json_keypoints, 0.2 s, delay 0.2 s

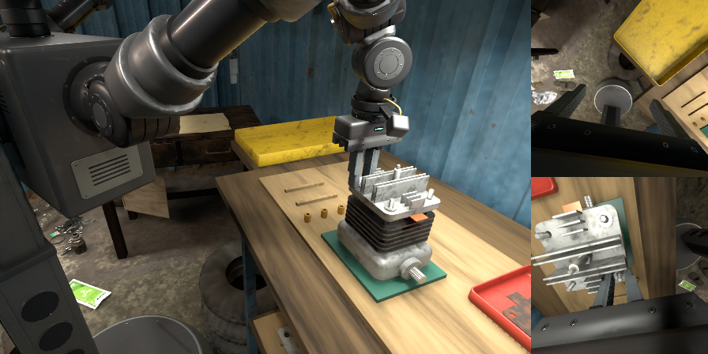R 330 -526 1018, 0 0 -100, -85 52 0, 18. L 551 48 1102, 0 0 -100, 0 -100 0, 110. Camera -173 -690 1297, 70 53 -48, 61 -79 0
{"right": {"points": [330.0, -525.9, 1137.7, 346.7, -536.0, 1017.8, 314.0, -516.0, 1017.6]}, "left": {"points": [550.9, 47.6, 1221.9, 550.8, -17.3, 1101.9, 550.8, 112.7, 1102.0]}}

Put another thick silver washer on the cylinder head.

{"right": {"points": [329.6, -525.7, 1137.7, 353.0, -539.8, 1017.9, 307.5, -512.0, 1017.6]}, "left": {"points": [550.6, 47.9, 1222.0, 550.7, -17.1, 1102.0, 550.4, 112.9, 1102.1]}}
